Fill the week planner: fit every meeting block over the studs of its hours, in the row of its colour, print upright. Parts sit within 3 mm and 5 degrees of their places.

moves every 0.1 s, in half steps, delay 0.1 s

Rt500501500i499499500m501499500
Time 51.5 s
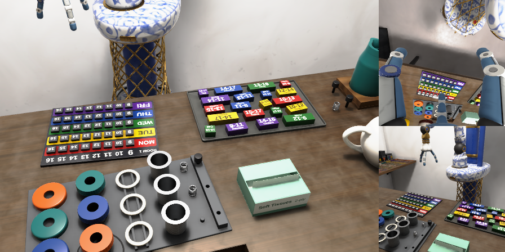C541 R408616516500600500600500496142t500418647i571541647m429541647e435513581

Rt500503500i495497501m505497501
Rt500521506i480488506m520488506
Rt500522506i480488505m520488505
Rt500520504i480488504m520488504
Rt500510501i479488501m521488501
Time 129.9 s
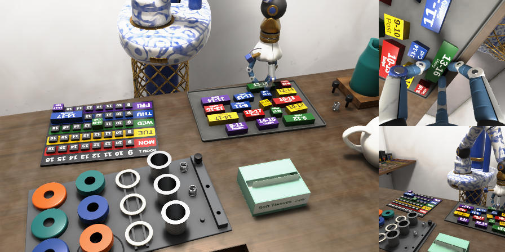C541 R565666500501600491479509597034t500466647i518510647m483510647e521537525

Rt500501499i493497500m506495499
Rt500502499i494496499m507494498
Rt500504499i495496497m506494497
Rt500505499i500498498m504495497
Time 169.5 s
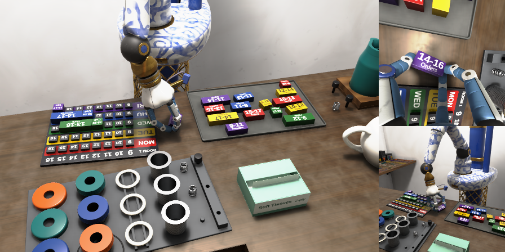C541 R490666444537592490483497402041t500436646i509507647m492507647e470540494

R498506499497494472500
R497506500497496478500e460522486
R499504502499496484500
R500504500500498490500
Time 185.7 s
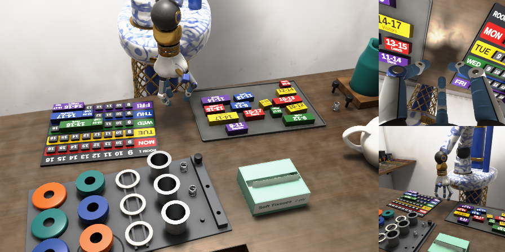C541 R495654461506600499400506496038t500464646i520512647m480512647e506532516

R637500487500428500500
R640500490500428500500
R639502491500430500500
R637500490498430499500
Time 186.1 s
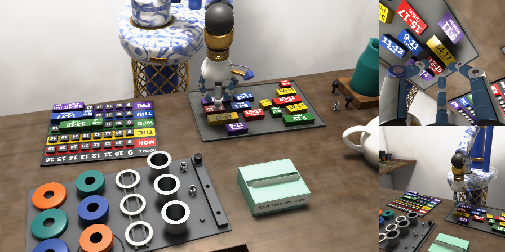C541 R526654458504600503418505443038t500464646i520512647m480512647e516538517

R638500489498428499500e545550492
R638504489498428499500e545560487
R638508489500428497500e543570480
R628514488500432497500
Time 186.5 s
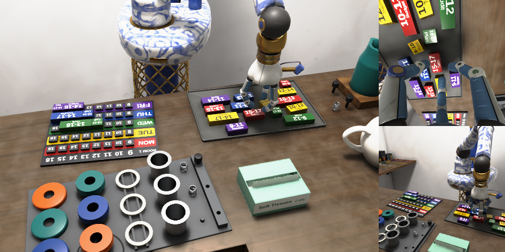C541 R557654455501600504460504408038t500464646i520512647m480512647e526549515

R617520490498438499500
R593524491497452498500
R565524495498466496500
R535518494500480497500
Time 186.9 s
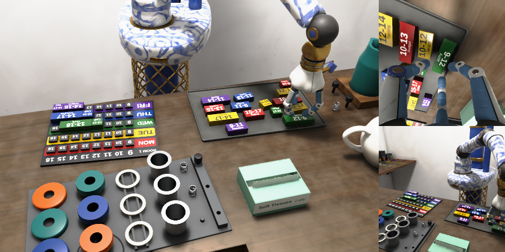C541 R583658453499600503506503400038t500464646i520512647m480512647e534568510

R514514495500492497500
R504508498
R501504498
hold
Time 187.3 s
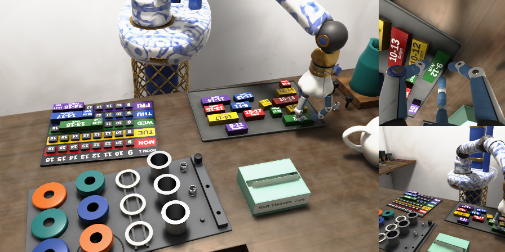C541 R588661452500600503516503401038t500464646i520512647m480512647e535575508

R498500499
hold
hold
hold
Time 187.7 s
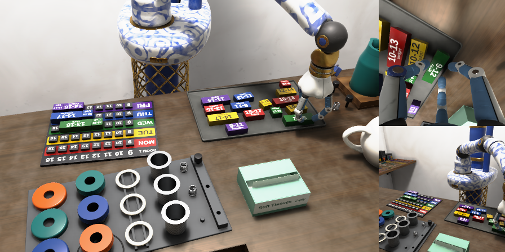C541 R588661452500600503516503401038t500464646i520512647m480512647e535575508

R498506499
R498514499502500501500
R498518499
R497518500
R499512502
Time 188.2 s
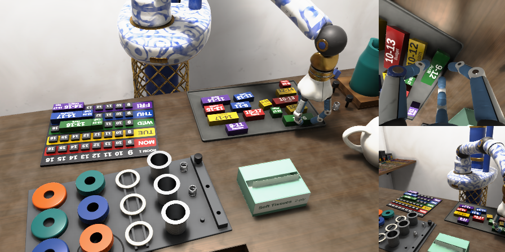C541 R587663452500600504516504401038t500464646i520512647m480512647e535578507

R500508500t500500501
hold
R500502500
hold
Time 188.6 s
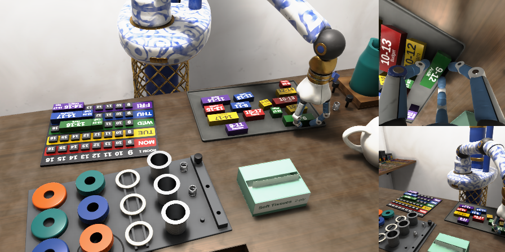C541 R587666452500600504516504401038t500464647i520512647m480511647e536579507

hold
Rt500502499i495496500m506497500
Ri495496501m506497501
Ri495496501m506497501
Rt500501500i495496500m502499500
Rt500502500i497498499m499500499
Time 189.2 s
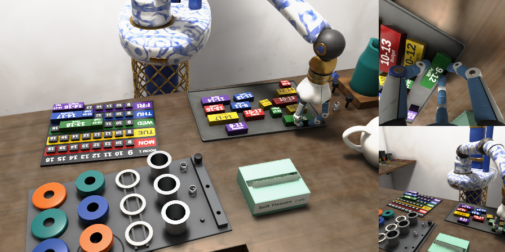C541 R587666452500600503516503401032t500465646i516509647m484509647e536579507

Rt500503500i498499498m496501498
Rt500504500i502502498m498501499
Rt500505500i506503499
Ri506502499m500500501
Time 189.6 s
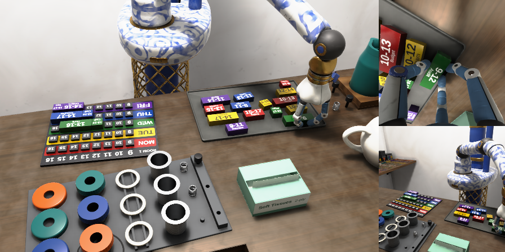C541 R587666452500600504516504401030t500466647i514509647m484509646e536579507

Rt500503499i507502500m500499501
hold
Rt500496499i495496501m500498500
R500498500t500495499i495496501m500497500
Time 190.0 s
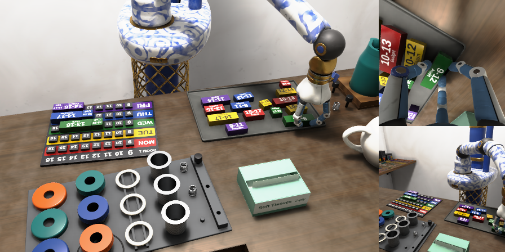C541 R587666452500600504516504401034t500468647i521512646m483510647e536579507

R500488500t500494499i495496501m500497499
R500476500t500498500i495497500m500499499
R493464499t500502501i499500500m500501500
R480456500t500504501
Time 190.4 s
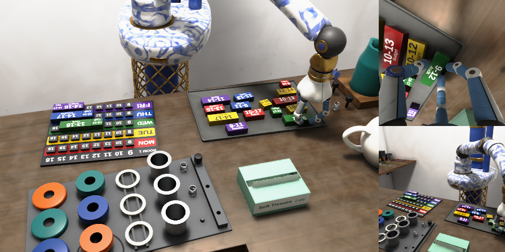C541 R587663451500600503516503401033t500462646i516508647m483508646e535577507

R451454497i502502500
R418458494
R391468494
R375478494e455418513
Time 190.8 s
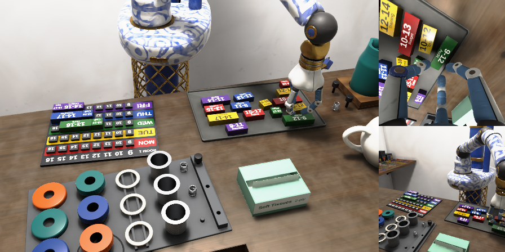C541 R579655451500600503516503401032t500466647i516509647m483509647e531562509

R371486493
R372492492
R371496490
R368498491500502503500
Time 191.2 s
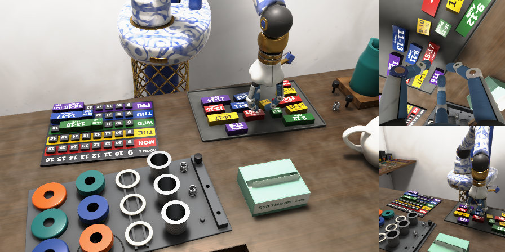C541 R552651451501600503516503401032t500466647i516509647m483509647e519546511

R367500492
R371500493
R372498492
R372498492e451482487
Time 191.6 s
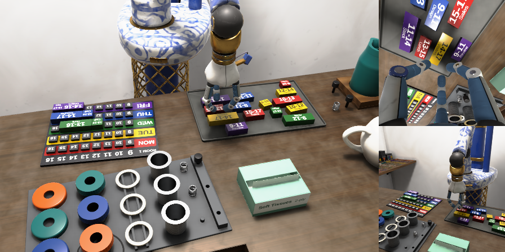C541 R520651449500600503515503401032t500466647i516510647m483509647e506537509

R372500492
R369500492502502501500
R369504492
R374510493
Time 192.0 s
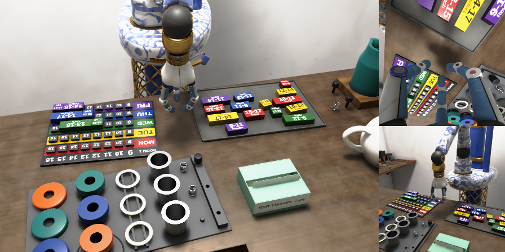C541 R494651449500600503515503401032t500466647i516510647m483509647e494533506

R381516493
R391524494
R412526495
R438524498e477518477
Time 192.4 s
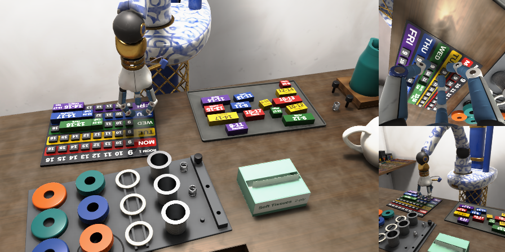C541 R464655448500600504514504401032t500466647i516510647m483509647e481535500

R466518499
R486512499
R496506499
R500504500
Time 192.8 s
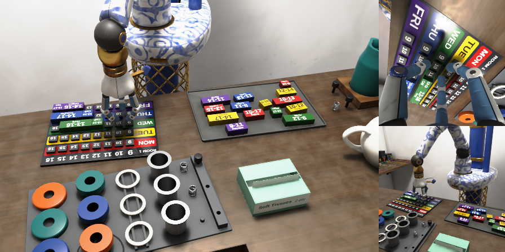C541 R455659447500600504514504401032t500466647i516510647m483509647e477538497

hold
hold
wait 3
Rt500498500i503502500m497502500
hold
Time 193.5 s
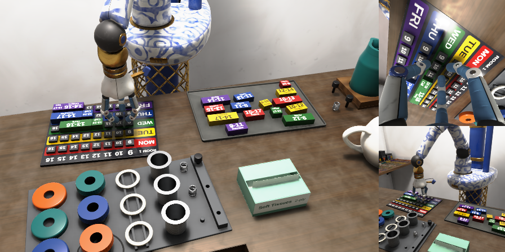C541 R455659447500600504514504401032t500466647i516510647m483509647e477538496

hold
hold
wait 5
R500490500
R501480498
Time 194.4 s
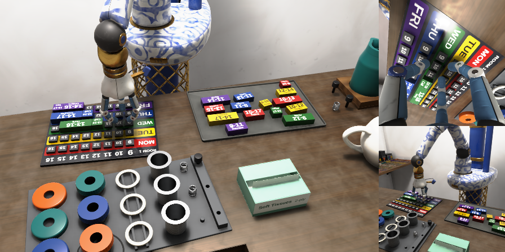C541 R455659447500600504514504401038t500464647i519511647m480511647e477538496

R506476499
R517476501
R549484503
R582492506
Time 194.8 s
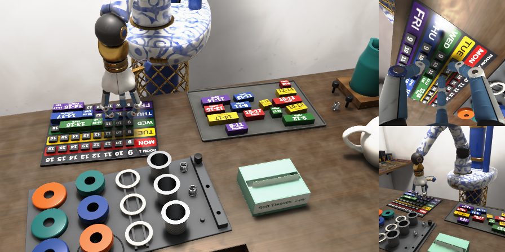C541 R457655447500600504514504401038t500464647i519511647m480511647e478535499

R608498508
R623500508
R629500507
R628500508
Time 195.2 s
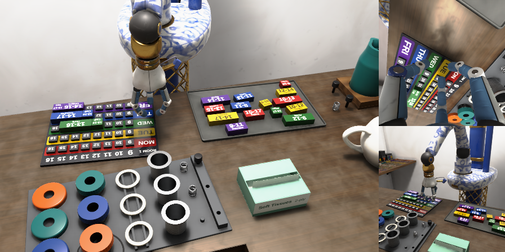C541 R475654448499600504514504401038t500464647i519511647m480511647e489534503

R628500508e564512519
R629500507
R629500507
R626500507
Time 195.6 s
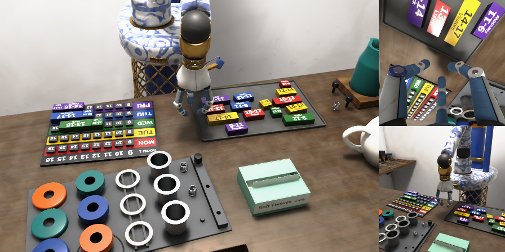C541 R508654449499600504514504401038t500464647i519511647m480511647e503537507

R628500508
R629500507498500499500
R626500507
R626500507
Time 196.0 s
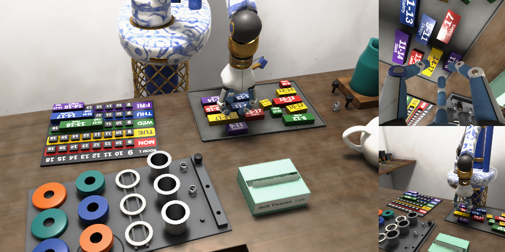C541 R537654450499600504514504401038t500464647i519511647m480511647e515544510

R629500507e555554507
R626504507e553562506
R621508508e547570498
R610510505e537578491
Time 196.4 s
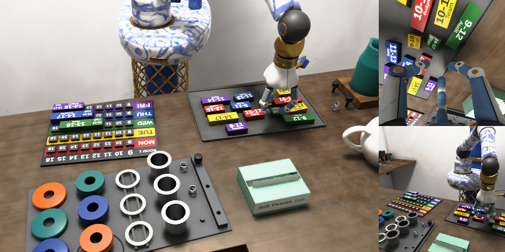C541 R566654451499600504514504401038t500464647i519511647m480511647e528556511

R586514504e527572491
R559518503
R533516500
R514514498500500497500
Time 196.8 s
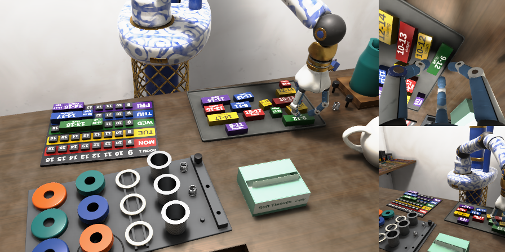C541 R585657452498600503514504401038t500464647i519511647m480511647e535572509

R504508498
hold
R498502499
hold
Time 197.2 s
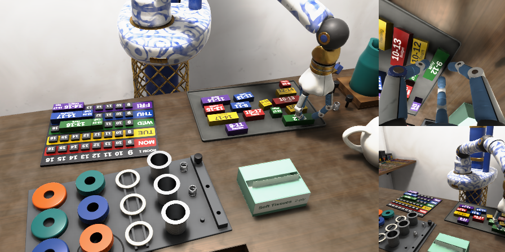C541 R587659452500600503514503401038t500464647i519511647m480511647e535575508

hold
hold
hold
R500514500
R500530500
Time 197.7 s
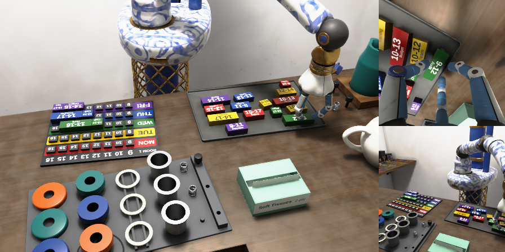C541 R587659451500600503514503401038t500464647i519511647m480511647e535575508

R500530500
R500520500
R499512502
R500508500
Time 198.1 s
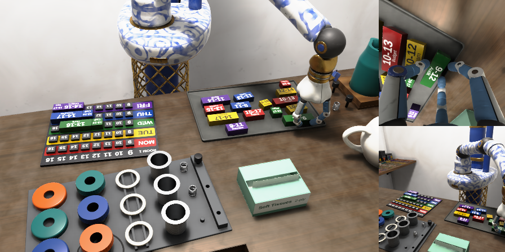C541 R587665452500600503514503401038t500464647i519511647m480511647e536578507

hold
R498502499i501500500
Ri502500500
Ri502501500
Ri503501500m500501500
Ri503502501m500502500
Rt500502500i496498501m506499500
Ri494498501m507498501
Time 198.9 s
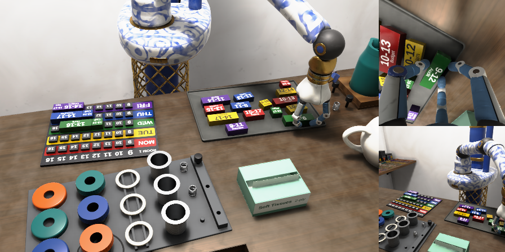C541 R587666451500600503514503401038t500464647i520511646m481511646e536579507

Ri494498501
Ri494498501m503498500
Ri493497500m500499499
Rt500502499i494497499m499499499
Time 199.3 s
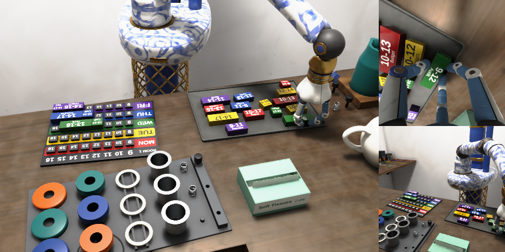C541 R587666451500600503514503401030t500465647i515509647m487509647e536578507

Rt500503499i496497498m498500499
Rt500504499i501498498
Rt500505498i507500499m499500500
Ri508499499
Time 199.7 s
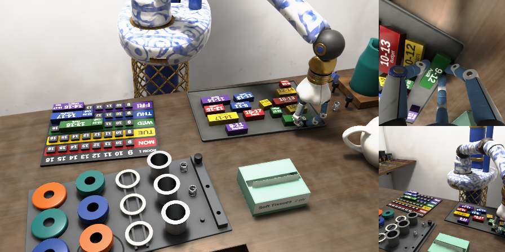C541 R587666451500600503514503401028t500466647i511508647m485509646e536579507

Rt500505499i509498499
Ri508498500m499498501
Rt500504501i504498501m498496501
R500498500
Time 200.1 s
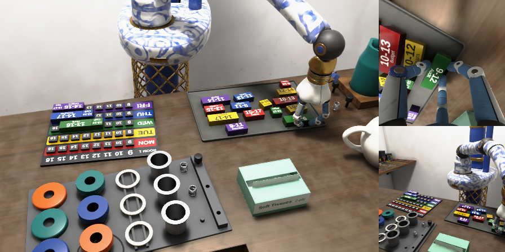C541 R587666451500600503514503401032t500467646i520509646m486510647e536579507

R500488500
R499476502
R494462501
R483454499
